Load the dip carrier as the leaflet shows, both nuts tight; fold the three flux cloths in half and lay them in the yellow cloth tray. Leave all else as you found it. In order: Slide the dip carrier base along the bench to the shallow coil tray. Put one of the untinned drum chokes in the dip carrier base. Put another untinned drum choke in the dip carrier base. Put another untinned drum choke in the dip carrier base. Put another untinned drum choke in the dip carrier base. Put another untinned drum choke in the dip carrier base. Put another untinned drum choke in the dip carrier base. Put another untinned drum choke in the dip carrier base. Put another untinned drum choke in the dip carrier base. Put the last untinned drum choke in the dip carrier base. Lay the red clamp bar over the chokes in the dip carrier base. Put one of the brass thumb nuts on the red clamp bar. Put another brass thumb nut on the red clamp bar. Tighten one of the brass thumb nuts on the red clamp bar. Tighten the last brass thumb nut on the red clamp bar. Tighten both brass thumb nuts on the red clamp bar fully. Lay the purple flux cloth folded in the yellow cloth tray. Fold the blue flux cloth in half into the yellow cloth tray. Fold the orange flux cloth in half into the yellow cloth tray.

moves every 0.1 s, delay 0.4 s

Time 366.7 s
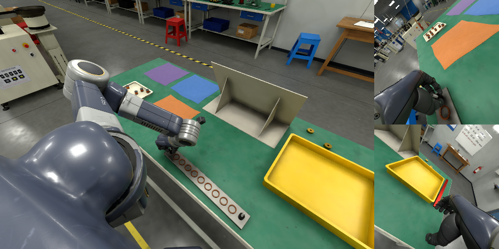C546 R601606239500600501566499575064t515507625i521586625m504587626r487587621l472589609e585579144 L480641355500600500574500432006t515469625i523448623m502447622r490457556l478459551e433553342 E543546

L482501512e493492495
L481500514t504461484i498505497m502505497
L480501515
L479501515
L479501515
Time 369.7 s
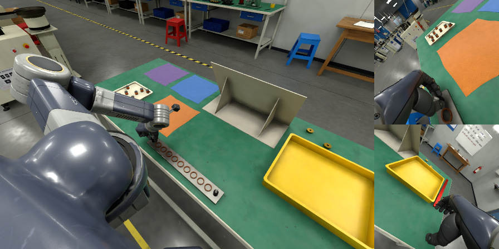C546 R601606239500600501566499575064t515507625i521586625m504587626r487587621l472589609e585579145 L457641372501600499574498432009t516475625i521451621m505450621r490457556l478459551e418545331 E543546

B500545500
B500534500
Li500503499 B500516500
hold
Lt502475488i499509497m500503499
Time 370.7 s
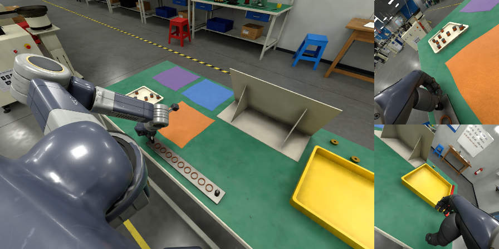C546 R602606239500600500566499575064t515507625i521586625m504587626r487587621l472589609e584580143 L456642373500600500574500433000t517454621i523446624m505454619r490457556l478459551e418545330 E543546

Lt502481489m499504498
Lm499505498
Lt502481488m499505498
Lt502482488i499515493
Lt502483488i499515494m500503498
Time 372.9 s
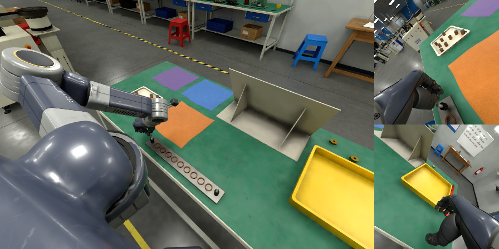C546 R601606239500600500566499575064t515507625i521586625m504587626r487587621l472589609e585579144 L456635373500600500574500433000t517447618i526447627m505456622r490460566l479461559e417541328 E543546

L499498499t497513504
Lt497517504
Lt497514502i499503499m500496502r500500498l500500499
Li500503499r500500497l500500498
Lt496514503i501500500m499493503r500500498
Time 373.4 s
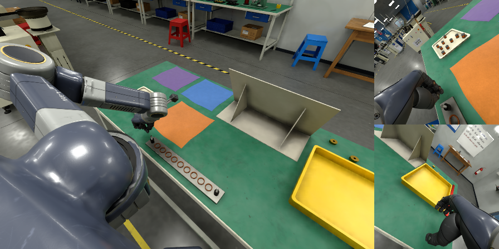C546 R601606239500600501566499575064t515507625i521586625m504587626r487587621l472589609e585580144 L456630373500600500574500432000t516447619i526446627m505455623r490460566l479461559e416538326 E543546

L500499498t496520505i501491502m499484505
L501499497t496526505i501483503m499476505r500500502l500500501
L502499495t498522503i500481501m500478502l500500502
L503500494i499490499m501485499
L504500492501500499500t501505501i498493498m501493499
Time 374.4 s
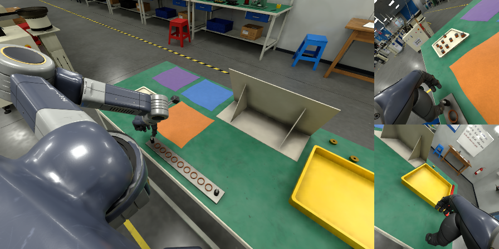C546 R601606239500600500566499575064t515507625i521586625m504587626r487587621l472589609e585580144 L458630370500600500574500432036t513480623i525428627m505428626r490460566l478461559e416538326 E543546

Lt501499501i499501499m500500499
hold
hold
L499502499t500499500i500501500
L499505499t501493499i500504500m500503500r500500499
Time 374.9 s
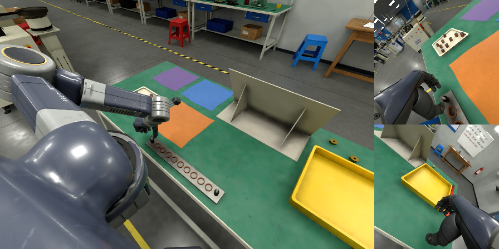C546 R601606239500600500566499575064t515507625i521586625m504587626r487587621l472589609e585580144 L459630368501600501574500432035t514479624i525428626m506428626r490460566l478461559e416539326 E543546

L499508498t500497500i500502500r500500501
L499511498t501493499i499503500r500499500
L499514499t500501500i500499500r500500501e505508506
L499515499i500499500e505509506
L499514499500500501500i500499500
L499512498
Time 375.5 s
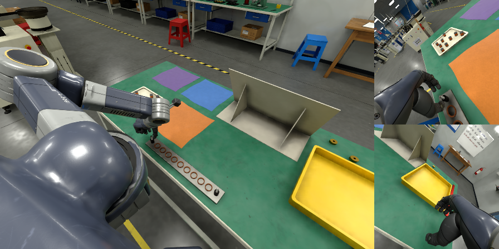C546 R601606239500600500566499575064t515507625i521586625m504587626r487587621l472589609e585580144 L459632368501600500574500432028t515474624i524431625m506431625r490460565l478461559e416540326 E543546

L499508498
L499505499
L500503499
hold
hold
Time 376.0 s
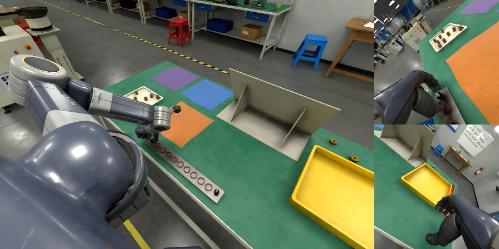C546 R601606239500600500566499575064t515507625i521586625m504587626r487587621l472589609e585579144 L458640368500600500574500432029t515475624i523431625m506431625r490460566l478461559e417545329 E543546

L499499499
Lt500497500i500504500m500503500
Lt500496500m500504500
L500498500499500499500i500505500m500504500
Lt500502500i500505500m500504500
Li500505500m500504500
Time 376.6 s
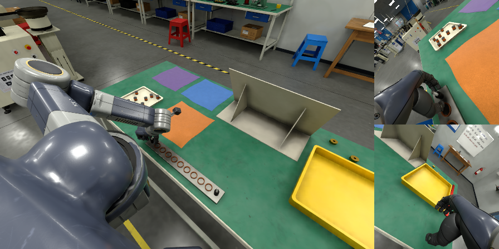C546 R601606239500600501566499575064t515507625i521586625m504587626r487587621l472589609e585579144 L458642367500600500574500433029t515475624i523431625m506431625r490460566l478461559e417547329 E543546

Li500505500m501504500
Li500505500m501504500
Li500501500m500504500
Lm500502500
Lt500492499i499504499m499503499r500500499
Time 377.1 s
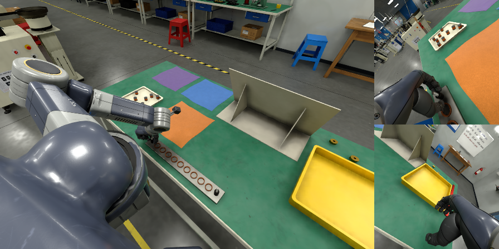C546 R601606239500600501566499575064t515507625i521586625m504587626r487587621l472589609e585579144 L458641368500600499574499433021t515474624i523439625m506438625r490460566l478461559e417546329 E543546

Lt501482495i499510496m499507496r500500497l501500498
Lt503473490i498515494m499512493
Lt503475490i497515494m500512494r500500497l501499497
Lt502479492r500500497
L500499499t502485495i497511496m500508496r500500497l501500498
Lm499509496r500500497l500500498
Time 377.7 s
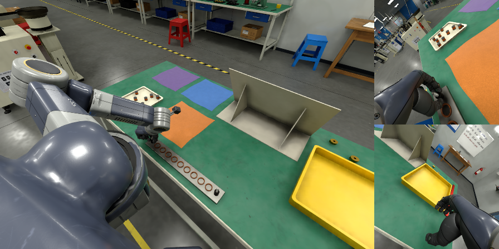C546 R601606239501600500566499575064t515507625i521586625m504587626r487587621l472589609e585579144 L458641368500600499574499433010t515467623i524442625m506443624r490460565l479461558e417546329 E543546

Lr500500497l500500498
Ll500500498
Lr500499497l500499498
Ll500499498
hold
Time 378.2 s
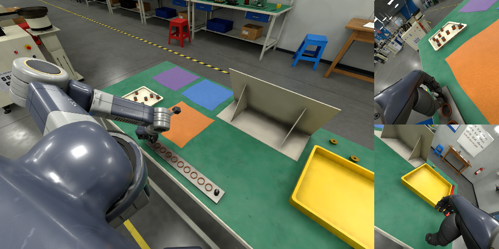C546 R601606239501600500566499575064t515507625i521586625m504587626r487587621l472589609e585579144 L458641368500600499574499432009t515467623i523442625m506443624r490460560l479460555e417546329 E543546

hold
L498500500r500499499l500499499
L496500502
L493499504
L490499507t502480493i498511496r499498499
L487499510t503475491i498511496
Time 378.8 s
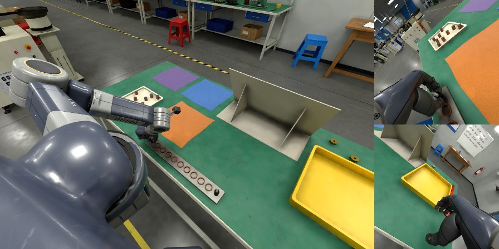C546 R601606239501600500566499575064t515507625i521586625m504587626r487587621l472589609e585579144 L458641368500600499574499432009t515467623i523442625m505443624r490459557l478459552e417546329 E543546

L483499513t504470488i498510496m500507497e497495496
L480500516t504469488i499507497m500504498e497495496
L478500518i499509496m500506497e497497496
L475500519
L474501520i499505498
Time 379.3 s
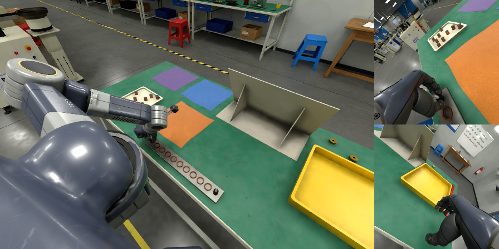C546 R601606239500600501566499575064t515507625i521586625m504587626r487587621l472589609e584579145 L456641370502600498573497432010t514473624i522448624m505448622r490457556l478458551e415546328 E543546

L475501519
L475501519
L474501519m500501499
L474501519e499498498
L475501518
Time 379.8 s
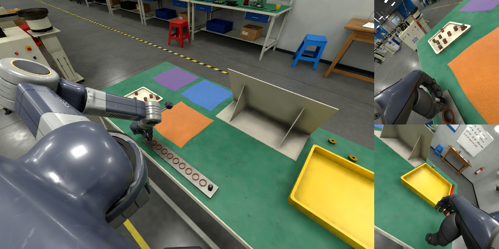C546 R601606240500600501566499575064t515507625i521586625m504587626r487587621l472589609e584580145 L450641376502600498573497432010t514479625i522454621m505453620r490457556l478458551e413545327 E543546

L474500519
L475501518
L474501519
L474501518
L473501519e500498499
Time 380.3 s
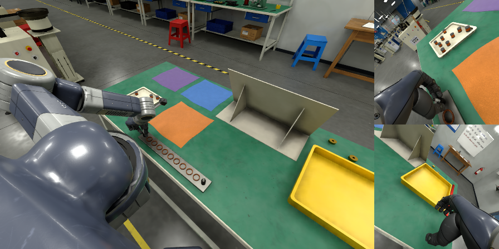C546 R601606240500600501566499575064t515507625i521586625m504587626r487587621l472589609e584580145 L444641382503600498573497432011t514480625i522455621m505454619r490457556l478458551e412544325 E543546

L474500518502499503500e501498500
L473500519
L474501518
L475500517
L474501518
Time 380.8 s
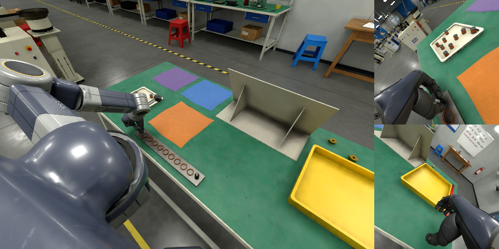C546 R601606240500600501566499575064t515507625i521586625m504587626r487587621l472589609e584579145 L438641388503600498573497432011t513481625i522455621m505454619r490457556l478458551e411544325 E543546

L475501517
L476501516
L474500517e500502501
L474501517e501502502
L475501517e501503502
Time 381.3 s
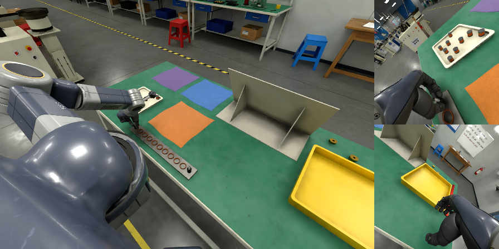C546 R601606240500600501566499575064t515507625i521586625m504587626r487587621l472589609e585579145 L431641394502600498573497432011t513480625i522455621m505454619r490457556l478458551e411545324 E543546

L474500517e500502500
L473501517
L475501516
L474500516
L474500517
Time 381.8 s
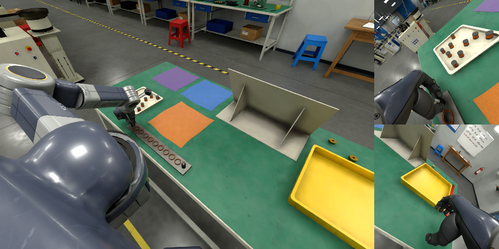C546 R601606240500600501566499575064t515507625i521586625m504587626r487587621l472589609e584579145 L425641400502600498573497432011t514480625i522455621m505454619r490457556l478458551e411547325 E543546

L474500517
L476501516
L475500516
L476500516502499502500e503503504
L474500516
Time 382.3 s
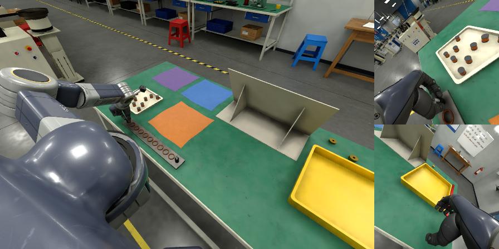C546 R601606240500600501566499575064t515507625i521586625m504587626r487587621l472589609e585579145 L418641405502600499573498432011t514480625i522455621m505454619r490457556l478458551e411549325 E543546

L476501515
L475500516
L475500516
L474500516
L475501515
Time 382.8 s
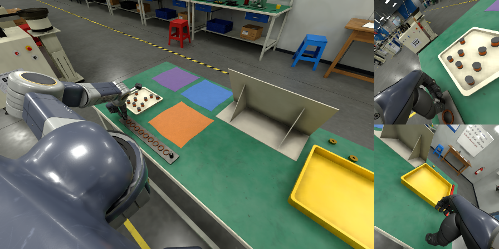C546 R601606240500600501566499575064t515507625i521586625m504587626r487587621l472589609e584580145 L412641411502600499573498432010t514480625i522455621m505453619r490457556l478458551e412552327 E543546

L475501515
L475500515
L475500516
L476500515
L476500514
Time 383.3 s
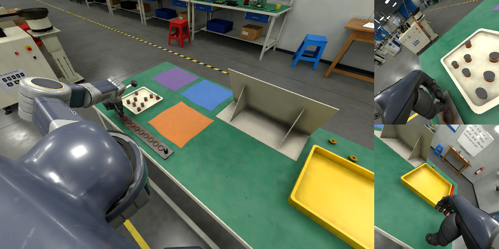C546 R601606240500600501566499575064t515507625i521586625m504587626r487587621l472589609e584580145 L406642417502600499573498432011t514480625i522455621m505454619r490457556l478458551e414556329 E543546

L478500513
L479500512
L482501510
L484500507
hold
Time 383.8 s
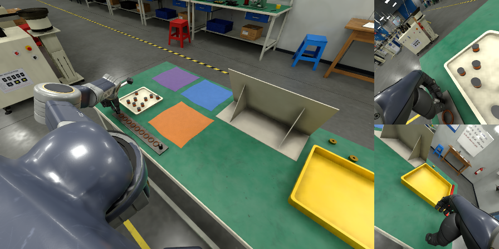C546 R601606239500600501566499575064t515507625i521586625m504587626r487587621l472589609e584580145 L400641423501600499573498432010t514480625i522455621m505453619r490457556l478458551e417561332 E543546

hold
hold
hold
L492501500t503472493i499502499m500502499
L494501498t501491498i500501499m500501499e498495499
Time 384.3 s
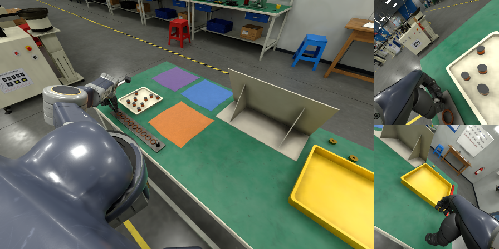C546 R601606239500600501566499575064t515507625i521586625m504587626r487587621l472589609e584580145 L397641425501600499573499432010t514479625i522455621m506453620r490457556l478458551e419564333 E543546

L496501497501499501500t500503500i500501499m500501499
L498501496t500504500i500500499m500500499
L501501494500499501500t500505500i500498500m500498500
L503501494t500505499i500497500m500496500
L503501495500500501500t500508499i502485502m500482503r500502504l501502503
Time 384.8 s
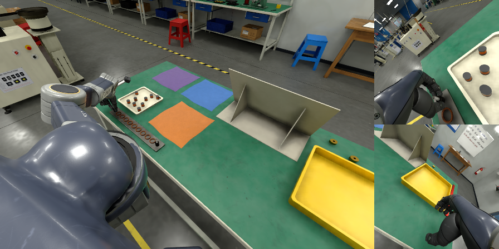C546 R601606239500600501566499575064t515507625i521586625m504587626r487587621l472589609e585580144 L396641425500600500574500432011t515477625i522452622m506450621r490457556l478458551e419563332 E543546

Lt501500500i502480502m500478504r500501504l500501503
Lt500496500i500478502r500502507l500501504
Lt500494500i499490501m500494502l500501502
Lt500495500i499499501r500500504l501502504
Lr500500502
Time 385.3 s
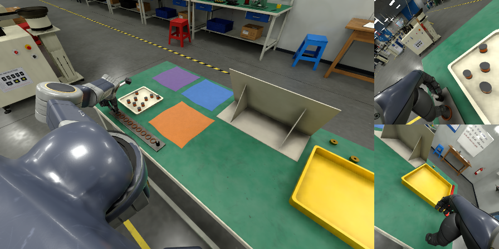C546 R601606239501600500566499575064t515507625i521586625m504587626r487587621l472589609e585580144 L397642423499600500574501433030t515485624i524441623m506439622r490458558l478459553e418561331 E543546

Lt500497500r500500502l501501503
Lr500500502
L500498499t500498500
L501494499t500498500r500500501l500500501
L502488498
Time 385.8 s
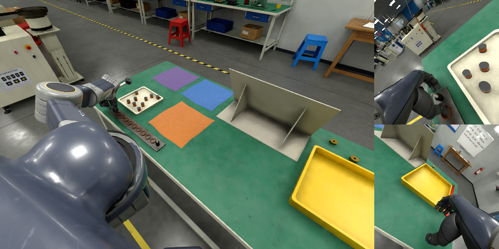C546 R601606239501600500566499575064t515507625i521586625m504587626r487587621l472589609e585580144 L397642423499600501574501433035t515479624i523429626m506428625r490459564l478461558e418561331 E543546

L504481497500501499500t500501500
L506476495t500501500
L511474491
L517475486500500499500e493473490
L522480480e493473489
L525487476e494475488
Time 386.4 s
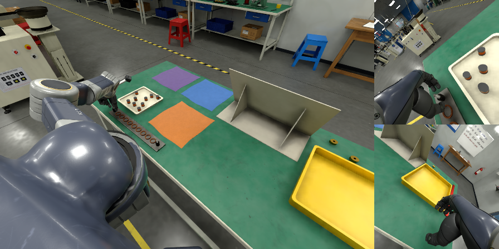C546 R601606239501600500566499575064t515507625i521586625m504587626r487587621l472589609e585580144 L398637422499600500574501433033t515477624i523429626m506428625r490459566l478461559e417558330 E543546

L527493474
L528497473
L528500473
L528500473
L529499473e496496493
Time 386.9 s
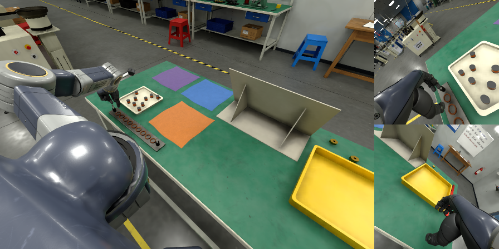C546 R601606239501600500566499575064t515507625i521586625m504587626r487587621l472589609e585579144 L408626414500600501574501432034t515478624i523429626m506428625r490459566l478461560e413544324 E543546

L528499473e496499494
L528500473
L528499474e498500497
L528499474
L528500473
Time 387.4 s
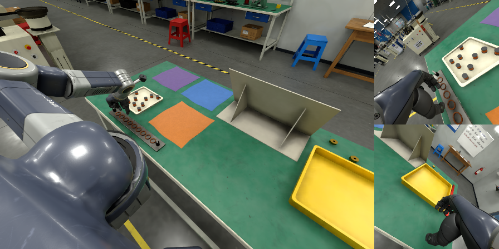C546 R601606239501600500566499575064t515507625i521586625m504587626r487587621l472589609e585579144 L424626400500600501574501432034t515478624i523429626m506428625r490459566l478461560e410538319 E543546

L528500473
L528500474
L528499474
L528500473
L528501473
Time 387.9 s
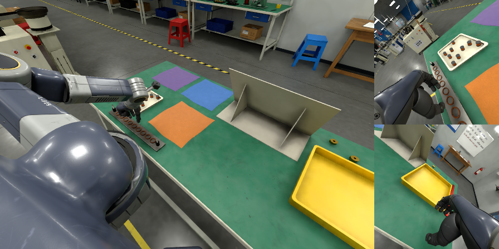C546 R601605239501600500566499575064t515507625i521586625m504587626r487587621l472589609e585579144 L440625386500600501574501432034t515478624i523429626m506428625r490459566l478461560e410538318 E543546

L527503474
L523506478
L519508482e510507514
L514507486e508505511
L509504490e507504508
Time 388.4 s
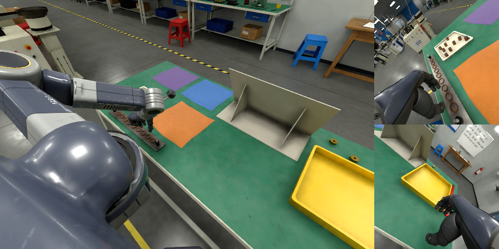C546 R601606239501600500566499575064t515507625i521586625m504587626r487587621l472589609e585579144 L455626371500600501574501432034t515478624i523429626m506428625r490459566l478461560e412539322 E543546

L504502495
hold
hold
hold
L500501500t500498500i500502500m500501500
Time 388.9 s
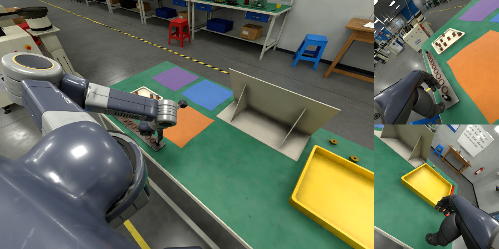C546 R601606239500600500566499575064t515507625i521586625m504587626r487587621l472589609e585579144 L465629362500600501574500432034t515478624i523429626m506428625r490459566l478461560e417543329 E543546

L500503500t501491498i500505499m500504499r500500498l501499499
L499506501t500497500i500502500m500501500r500501500l501500500
L499508502t501490498i500505499m500505499r500500498l500500499
L499510502499500500500t500501500i500501500m501500500r500500501l500500501
L499512501t499503501i500499500m500500501
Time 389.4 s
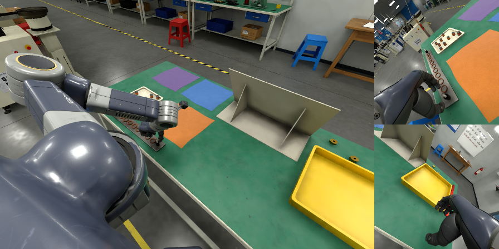C546 R601606239500600501566499575064t515507625i521586625m504587626r487587621l472589609e585580144 L465630362500600500574500432033t515477624i523430626m506429625r490459566l478461559e417544329 E543546

L500513500
L500513499
L500511499t500501500
L499509499e503504503
L499507499
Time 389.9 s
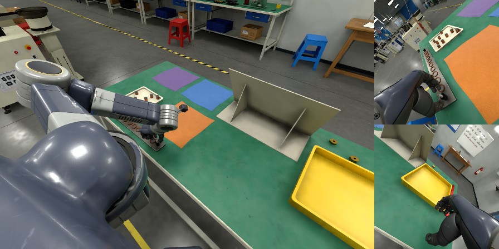C546 R601606239500600501566499575064t515507625i521586625m504587626r487587621l472589609e585580144 L465636363500600499574499432026t515473624i523433625m506431625r490460566l479461560e418547330 E543546

L500504500
L500502499
hold
hold
hold
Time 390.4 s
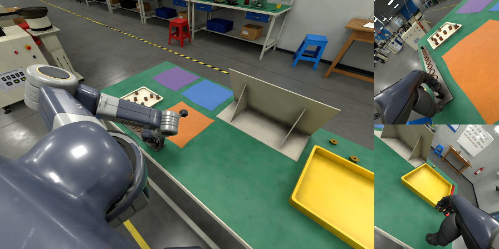C546 R601606239500600501566499575064t515507625i521586625m504587626r487587621l472589609e585580144 L465641363500600499574499432029t515475624i523432625m506431626r490460566l479461560e419551332 E543546

L499499500t500495500i500504500m500506499
L499499500501500500500
L499499500i500504500m500505500
Lt500496500i500504500m500504500
Li500504500m500504500
Lt500497500i500504500m500505500
Lt500496500i500504500m500505500
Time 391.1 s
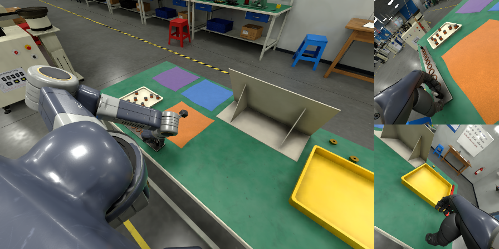C546 R601606239500600501566499575064t515507625i521586625m504587626r487587621l472589609e585580144 L465641363500600500574500432022t515472624i524434625m506435625r490460566l479461560e419552332 E543546

Lt500498500i500505500m501500500
Lt500495498i500502499m500502498
Lt502483494i499507497m500508496r500500497l500500498
Lt502478492i498509496m499511495l501500497
Lt502480493r500500497
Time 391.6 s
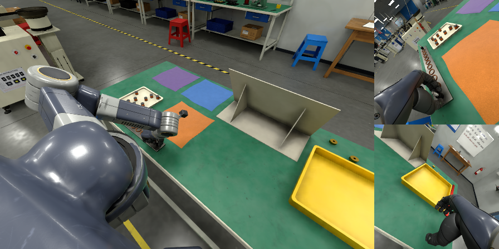C546 R601606239500600501566499575064t515507625i521586625m504587626r487587621l472589609e585580144 L465641364500600500574500432013t515468624i524440625m506441626r490460566l479461560e419552332 E543546

Lt502480493i498509497r500500497l501499497
Lr500500497
Lr500500497l500500498
Lr500500497l500500498
hold
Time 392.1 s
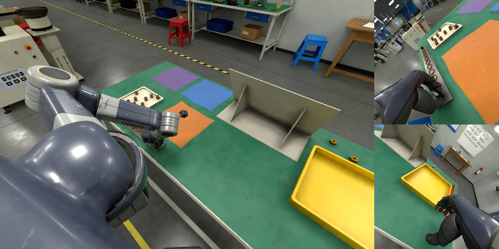C546 R601606239500600501566499575064t515507625i521586625m504587626r487587621l472589609e585580144 L465642363500600500574500432009t515465624i524441625m506442625r490460563l479461557e419552332 E543546

Lr500499497l500499498
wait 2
L498499501r500499499l500499498
L496499502
L494499504t503479491i498510496r500499499
L491499507t503475490i498511496m500511495r500499499
